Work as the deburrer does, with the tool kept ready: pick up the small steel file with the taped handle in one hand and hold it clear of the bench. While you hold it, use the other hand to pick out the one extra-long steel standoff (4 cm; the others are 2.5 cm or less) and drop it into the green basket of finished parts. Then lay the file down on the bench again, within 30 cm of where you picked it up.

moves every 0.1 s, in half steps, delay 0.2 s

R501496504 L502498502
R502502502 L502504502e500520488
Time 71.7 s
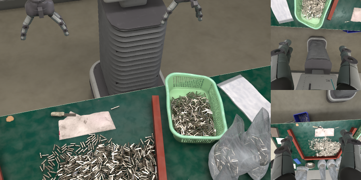C550 R427707488500600500596500528126t500425646i512574647m488574647e385653573 L551711522500600500404500471126t500575645i512426647m488426647e624666580

R502518500e511510492 L502518500e506552475
R502538498502500500500e513524492 L502538498502500500500e509582465
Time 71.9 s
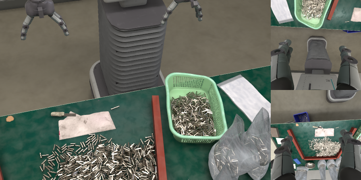C550 R427707488500600500596500528126t500425646i512574647m488574647e385653573 L551711522500600500404500471126t500575645i512426647m488426647e624666580

R503550496e511538492 L505552497e510596461
R502556498e507546491 L502558498e512600461
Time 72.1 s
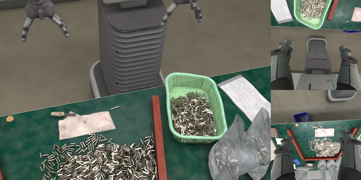C550 R426710487500600500596500528126t500425646i512574647m488574647e386654573 L551714522500600500404500472126t500575645i512426647m488426647e625671578

R502546502e505546495 L502548502500500500500e509588465
R501538506e505544495 L501538506e507576469
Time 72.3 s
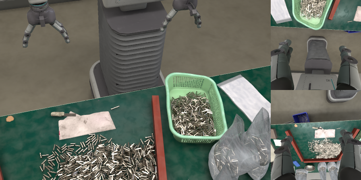C550 R427716486500600501596499528126t500425646i512574647m488574647e387658572 L551721521500600501404500471126t500575645i512426647m488426647e626681574

R501532508e505544495 L501532508e505570470
R501534506e507546493 L499538506e503572468
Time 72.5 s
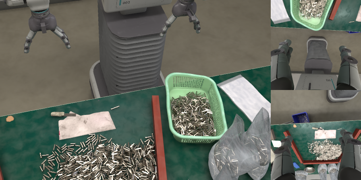C550 R427722486500600501596499529126t500425646i512574647m488574647e387663572 L552726520500600502404500471126t500575645i512426647m488426647e627691570

R502532502e507546493 L500534502e503572468
R501534504e507548495 L501532504e501574466
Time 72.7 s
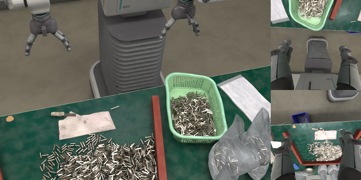C550 R427726487500600501596499528126t500425646i512574647m488574647e387668573 L551730521500600501404500471126t500575645i512426647m488426647e628698567

R499522508e508546501 L501522506498500500500e499570465
R498504510498500500500e510530504 L501506508e495552471
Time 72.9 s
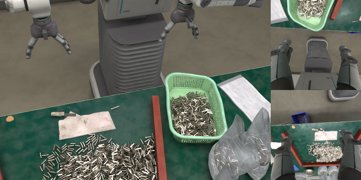C550 R427730487500600501596500529126t500425646i512574647m488574647e387673573 L551734521500600501404500471126t500575645i512426647m488426647e628706564

R501492508 L499494508e494524485
R501490508 L499490508e495504495
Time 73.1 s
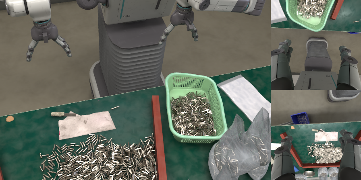C550 R427733487500600501596499529126t500425646i512574647m488574647e388678573 L551737521500600501404500471126t500575645i512426647m488426647e629713561

hold
hold
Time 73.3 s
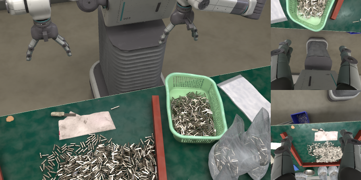C550 R427731487501600500596500529126t500425646i512574647m488574647e388680575 L551735522500600500404500471126t500575645i512426647m488426647e628716559

R502502498
hold
